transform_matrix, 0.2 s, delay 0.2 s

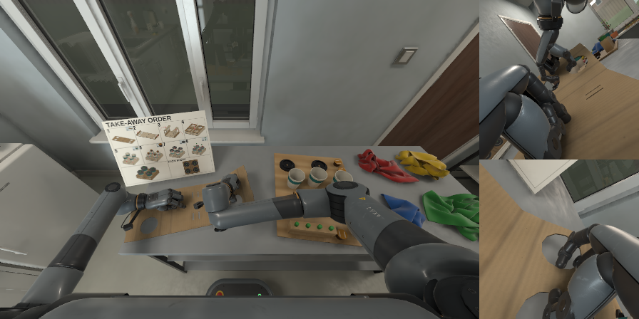R 474 21 50, 7 -37 -93, 100 6 6, 17, tips 18 23 108, 26 68 110, 6 45 64, -14 43 56. L 431 246 11, 14 -63 -76, -18 74 -64, 0, tips 23 -44 81, 24 -51 125, 6 -44 75, -13 -40 67. Base. Head 0 49. Camera 125 -1 653, 66 0 -75, 0 -100 0
right matrix: -0.034 0.997 0.075 0.474 0.927 0.060 -0.371 0.021 -0.374 0.057 -0.926 0.050; gripper: 0.017; thumb: 0.018 0.023 0.108; index: 0.026 0.068 0.110; middle: 0.006 0.045 0.064; ring: -0.014 0.043 0.056
left matrix: -0.973 -0.179 0.143 0.431 -0.229 0.743 -0.628 0.246 0.006 -0.644 -0.765 0.011; gripper: 0.000; thumb: 0.023 -0.044 0.081; index: 0.024 -0.051 0.125; middle: 0.006 -0.044 0.075; ring: -0.013 -0.040 0.067
base: 0.000 0.000 0.000
head: 0.001 0.849

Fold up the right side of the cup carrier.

right matrix: -0.017 0.994 0.110 0.471 0.834 0.075 -0.547 0.045 -0.552 0.082 -0.830 0.072; gripper: 0.001; thumb: 0.022 0.039 0.101; index: 0.025 0.052 0.102; ring: -0.013 0.043 0.056
left matrix: -0.973 -0.184 0.141 0.431 -0.232 0.749 -0.621 0.245 0.009 -0.637 -0.771 0.000; thumb: 0.023 -0.045 0.081; index: 0.023 -0.040 0.121
base: 0.000 0.000 0.001
head: -0.001 0.850
